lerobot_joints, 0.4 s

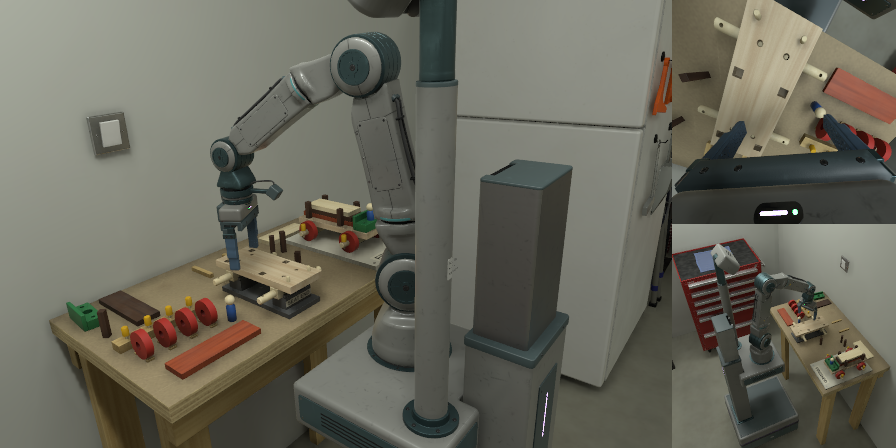R joints -27 5 -15 120 1 55 -18, 431 86 128, 0 0 -100, -50 87 0, 110. Torso joints 457. Base. Camera -415 743 575, 62 -71 -35, -76 -64 -5
{"j1.pos": -27.4, "j2.pos": 5.5, "j3.pos": -15.0, "j4.pos": 119.8, "j5.pos": 1.4, "j6.pos": 54.9, "j7.pos": -18.1, "grip.pos": 100, "t1.pos": 456.7, "forward.pos": 0.0, "left.pos": 0.0, "turn_left.pos": 0.0}

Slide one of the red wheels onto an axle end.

{"j1.pos": -28.8, "j2.pos": 9.9, "j3.pos": -8.7, "j4.pos": 116.9, "j5.pos": 1.8, "j6.pos": 53.5, "j7.pos": -42.3, "grip.pos": 100, "t1.pos": 456.7, "forward.pos": 0.0, "left.pos": 0.0, "turn_left.pos": 0.0}
